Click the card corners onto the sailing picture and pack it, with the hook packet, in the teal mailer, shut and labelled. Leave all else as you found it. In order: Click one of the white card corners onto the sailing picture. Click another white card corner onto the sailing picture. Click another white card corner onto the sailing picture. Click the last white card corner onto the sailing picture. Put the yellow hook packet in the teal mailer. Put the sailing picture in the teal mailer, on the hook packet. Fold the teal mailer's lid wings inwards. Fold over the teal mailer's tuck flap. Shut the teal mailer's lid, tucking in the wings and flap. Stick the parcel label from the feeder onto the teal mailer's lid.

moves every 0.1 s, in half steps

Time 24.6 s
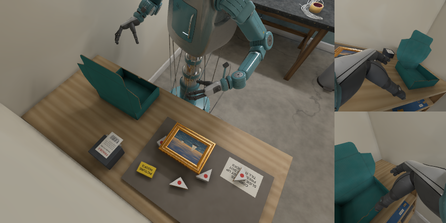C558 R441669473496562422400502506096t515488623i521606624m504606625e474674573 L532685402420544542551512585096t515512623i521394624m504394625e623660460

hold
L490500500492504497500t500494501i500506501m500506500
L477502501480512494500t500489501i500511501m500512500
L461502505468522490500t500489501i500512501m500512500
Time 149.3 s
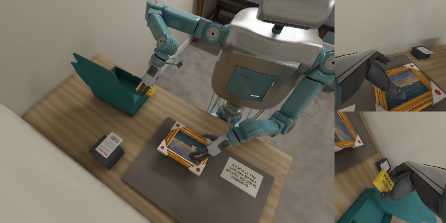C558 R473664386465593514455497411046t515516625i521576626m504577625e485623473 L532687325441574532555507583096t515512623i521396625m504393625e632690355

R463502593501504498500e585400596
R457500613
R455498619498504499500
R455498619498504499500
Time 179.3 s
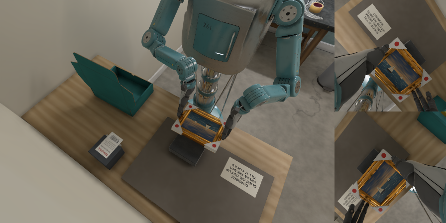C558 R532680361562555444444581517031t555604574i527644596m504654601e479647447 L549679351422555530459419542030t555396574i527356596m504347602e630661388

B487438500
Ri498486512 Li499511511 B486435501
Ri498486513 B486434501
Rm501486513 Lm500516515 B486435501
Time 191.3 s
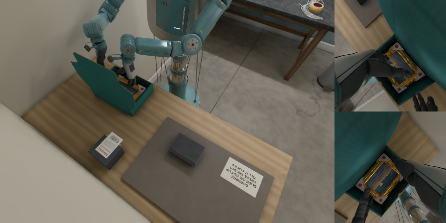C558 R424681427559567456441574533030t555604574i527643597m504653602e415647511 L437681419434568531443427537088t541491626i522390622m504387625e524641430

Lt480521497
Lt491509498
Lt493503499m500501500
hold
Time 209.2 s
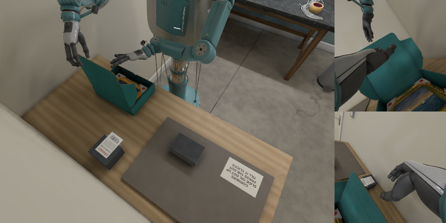C558 R415627392513596477485479403049t515515625i521579625m504579625e412617492 L439680432439571466548568555034t567404578i526360600m505351607e542646424

Lt488487491i501496496m500494493
Lt492497500
R496512492 L490500490
R486530478499500502500 L471500475499500502500
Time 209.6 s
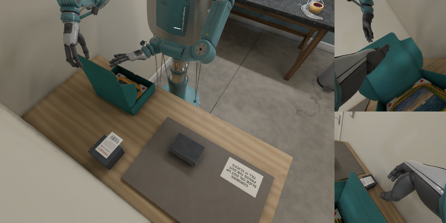C558 R414628391513596477485479403049t515515625i521579625m504579625e412617491 L438680430439571465548568555030t555397575i527357597m505347602e541646424

R485548475 L461500469
R493556488 L465500474t500499499
R508546513 L476498481e480490501
R524522540 L488498489
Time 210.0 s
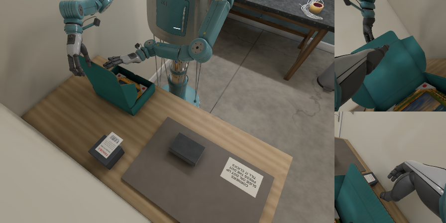C558 R414638391512596476486478403049t515515625i521579625m504579625e414622492 L431680425438570465548569554029t555396574i527357597m505347602e537645425

R533504554 L496500495
R535500552 L498500499
R528500544498500499500
R521500536495500497500t500499500
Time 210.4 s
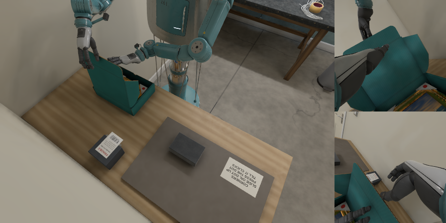C558 R420638400512596475485477404049t515515625i521579625m504579625e410629500 L431680425438571465548569555029t555396574i527357597m505347602e537644424

R518502534490500493500 Lm500501501
R518506534488498492500
R516512533488498492500t501496500
R516516530488500492500t501494500 L498500496501498498500m499500501
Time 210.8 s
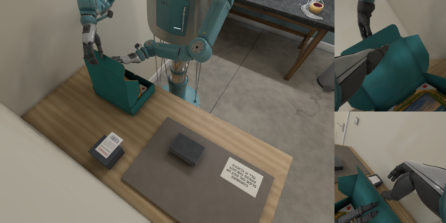C558 R424639407517593467485469406044t514520624i521579625m504579625e408635508 L431680426438570465547570554028t555396574i527357597m505348603e537645425

R515522527488500492500t502492500
R514528526488500492500t502490500e497530544 Lm498499500
R513532523490500493500t503488500 Lm498498498
R511536520489500495500t503487501
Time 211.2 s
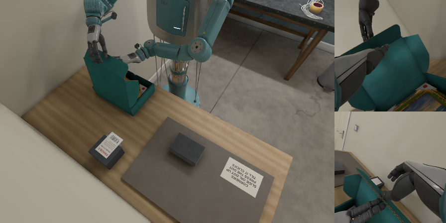C558 R426643412521589459483462409045t514519623i521579625m504579625e407641517 L431680426438570464547570554028t555396574i527357597m505348604e536645425

R509536516487500494500t503487501 Lm497497497
R505538513488500492500t503486501 Lm497499499
R502538508490500493500 L498502492m497498497
R501538506492500494500t502487501 L498508492501500498500m497498496
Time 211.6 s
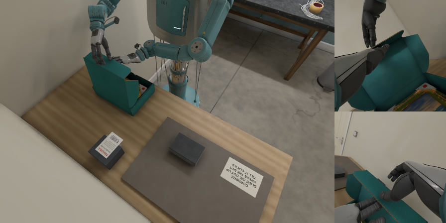C558 R427648414524584452481456412049t516515624i521579625m504579625e409648524 L431680426438570464547570554029t555396574i527357597m505348604e536645425

R499532502493500496500 L498514492m497497496
R498528499495500497500 L499516494
R499526497497500498500t499490500 L502518497i500499499m497498497
R499526497497500498500t498490500 L512520501i500498498
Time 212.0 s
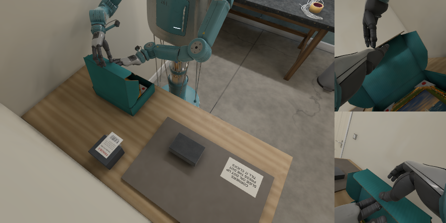C558 R427652414526581448480452415052t518512625i521579625m504579625e410650527 L432684425438570464548570554029t555396574i527358598m504345601e536646426

R499524497497500498500 L525526505m497502501
R500522500t497493500 L541534514i500498498m498499497e527514499
R500522500497500498500t496496500 L559536520i500498498m501499498e539516495
R497524501494500498500t495499500 L575532524i500500499m502499499e553518493
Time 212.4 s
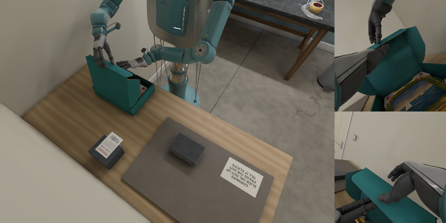C558 R428655414528579446479450416057t517507625i521579625m504579625e411652529 L441691428438570464548569554029t555396574i527355596m503348605e542649426

R496528499492500497500t495500500 L573522528i500501501m502500499e554516495
R495528497492500497500t495501500 L556510531e539512500
R493522496t496502500 L536498532e522508503
R495514497t498501500i500497500m501499500 L525488531m500499499e513506502
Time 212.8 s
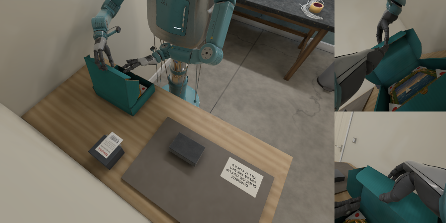C558 R427658414530576443479447418055t515510625i521580625m504579625e412653531 L452692435438570465548569554027t555396574i527356597m504351607e550652426

R500500500503500502500t500505500i500495500m501498500 L518476527m500499499e508500498
R505480503511500505500t500505499i500494500 L513464521e504496493
R506458499516502508500m500498500 L508464513m500498498
R500440490519502511500t500507499i500495499m500496499
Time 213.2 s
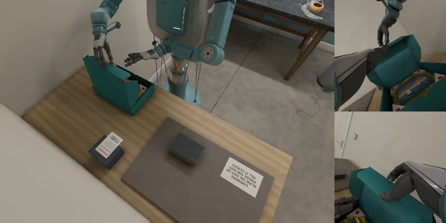C558 R428653415526582449480453414046t516515624i521575625m504578625e411652529 L455685439439571465548569554028t555396574i527356597m504350606e552651425

R492436476521500512500t499500500i500504500m500501500 L500494500
R481432460521500512500 L498500499m500497496
R483446462518500510500m500503501 Lm500499498
R490470479
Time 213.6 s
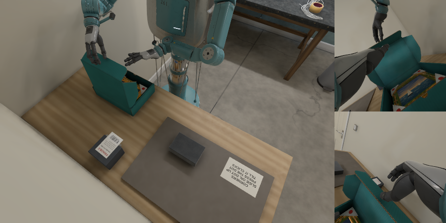C558 R425641408520590461483464408049t515515624i521579625m504579625e407640514 L455685439439571465548569554028t555396574i527356597m504350606e552651425

Lm500500499
Lm500499499
Lm500499499
Lm500496495 B500501500
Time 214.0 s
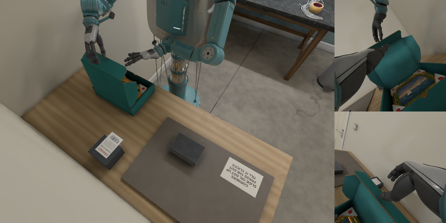C558 R425641408520590461483464408050t515514624i521579625m504579625e407639513 L455685439439571465548569554028t555396574i527356597m504350607e552651425

Lm500496495 B500510500
B499524500
B498534500
B498532500
